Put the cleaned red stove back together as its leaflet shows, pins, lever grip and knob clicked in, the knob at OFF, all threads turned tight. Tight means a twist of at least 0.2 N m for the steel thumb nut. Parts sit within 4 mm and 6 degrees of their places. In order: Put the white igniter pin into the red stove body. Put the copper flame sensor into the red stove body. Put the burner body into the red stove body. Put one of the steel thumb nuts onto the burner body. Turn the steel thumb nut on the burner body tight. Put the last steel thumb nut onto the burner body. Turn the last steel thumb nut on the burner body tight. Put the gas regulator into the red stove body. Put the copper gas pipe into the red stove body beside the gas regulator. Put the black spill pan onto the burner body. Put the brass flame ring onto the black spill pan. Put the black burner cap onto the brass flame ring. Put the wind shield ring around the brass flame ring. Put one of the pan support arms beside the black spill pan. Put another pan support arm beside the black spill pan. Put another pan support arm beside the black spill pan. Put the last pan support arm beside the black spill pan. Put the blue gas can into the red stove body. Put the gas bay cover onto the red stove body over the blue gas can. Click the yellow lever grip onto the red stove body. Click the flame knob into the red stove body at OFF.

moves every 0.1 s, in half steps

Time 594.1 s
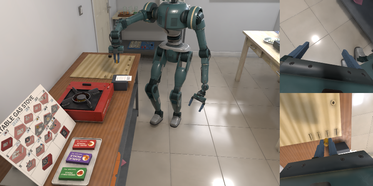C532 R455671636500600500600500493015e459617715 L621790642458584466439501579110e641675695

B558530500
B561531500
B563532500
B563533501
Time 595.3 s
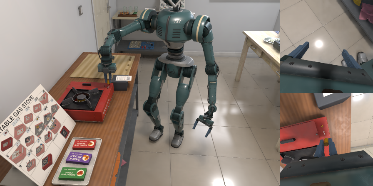C532 R448672557500600500600500493015e453617634 L615790564458585467438501579110e635675615

B524512500
B516509500
B508504500
hold
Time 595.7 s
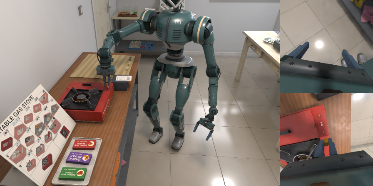C532 R448672550500600500600500493015e452617626 L614790557458585467438501579110e634675607

hold
hold
hold
hold
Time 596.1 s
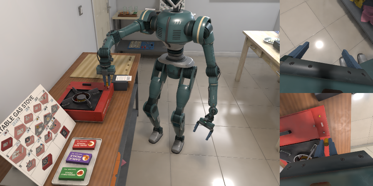C532 R448672551500600500600500493015e452617626 L614790557458584466438501579110e634675607

hold
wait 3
R496512509
R489524518500502500500
R490522516
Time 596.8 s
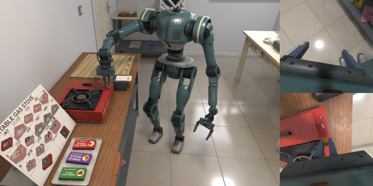C532 R447674552500600500600500492015e451618628 L614790557458584466438501579110e634675607

hold
hold
hold
hold
hold
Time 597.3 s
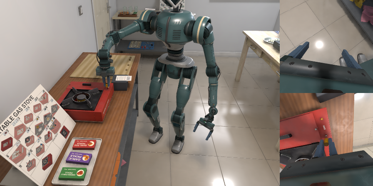C532 R446675553500600500600500492015e451618628 L614790557458584466438501579110e634675607

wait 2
R502504509
R504510517499500498500
R502514515
R500514506
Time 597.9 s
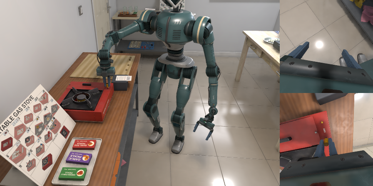C532 R447677555501600499600499492015e449620631 L614790557458584466438501579110e634675607

R500514500
R500514500
R500512500
hold
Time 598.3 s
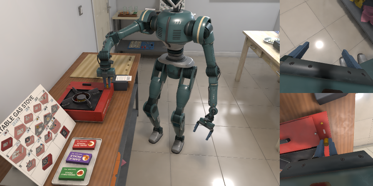C532 R447679556501600500600499492015e449621631 L614790557458584466438501579110e634675607

hold
R500498500
hold
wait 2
R500498502
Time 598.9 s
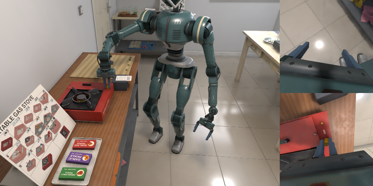C532 R447679556501600499600499492015e449621631 L614790557458584466438501579110e634675607

hold
hold
hold
R500510500
R500520500
